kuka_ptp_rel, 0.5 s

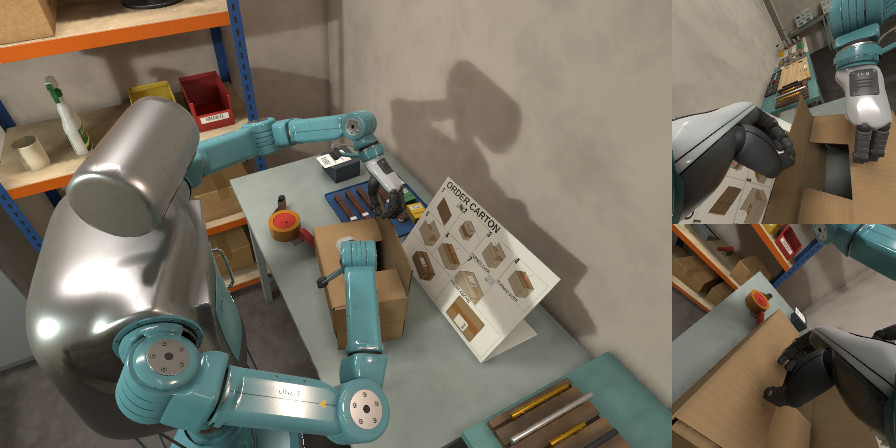R joints 65 19 -67 103 64 -63 -14, 435 63 992, 17 8 -98, 7 99 10, 40, tips 16 19 125, 21 75 125, 4 75 126. L joints 79 39 -59 86 97 -71 -13, 536 131 1091, -14 -19 -97, -55 83 -8, 3, tips 17 -42 119, 20 -55 121, 4 -64 122. Torso joints 347. Base. Camera 222 -570 1795, 19 69 -70, 96 -29 -2

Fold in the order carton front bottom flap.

R: PTP_REL {A1 -0.61, A2 0.27, A3 0.01, A4 -0.13, A5 0.33, A6 0.58, A7 -0.42}
R: GRIP(40.7)
R: SET_thumb({thumb_x -1.0, thumb_y 0.3, thumb_z -0.4})
L: PTP_REL {A1 -1.53, A2 5.19, A3 -0.36, A4 6.46, A5 -11.28, A6 8.03, A7 28.84}
L: GRIP(37.6)
L: SET_thumb({thumb_x -1.7, thumb_y 15.9, thumb_z 5.0})
L: SET_index({index_x 0.5, index_y -11.4, index_z 3.5})
L: SET_middle({middle_x 0.0, middle_y -6.4, middle_z 2.0})
